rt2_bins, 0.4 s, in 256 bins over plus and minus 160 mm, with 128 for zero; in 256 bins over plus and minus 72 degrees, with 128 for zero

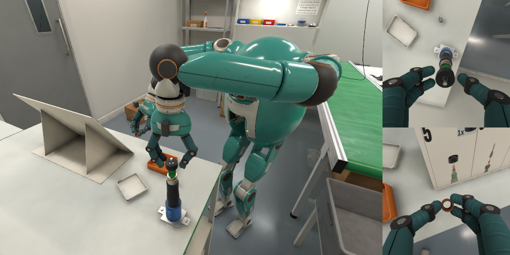R 558 -197 89, 55 5 -84, 23 -97 9, 12, tips 0 -15 146, 12 14 147, -12 14 146. L 605 197 233, 1 0 -100, -67 74 -1, 36, tips 0 27 146, 12 -26 146, -12 -26 146. Base. Camera 772 503 551, -50 -68 -53, -82 58 2

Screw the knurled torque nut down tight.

0 128 128 128 128 128 128 255 128 127 128 128 129 128 128 130 129 128 128 128 128 128 126 204 128 123 127 128 131 128 128 131 128 128 128 128
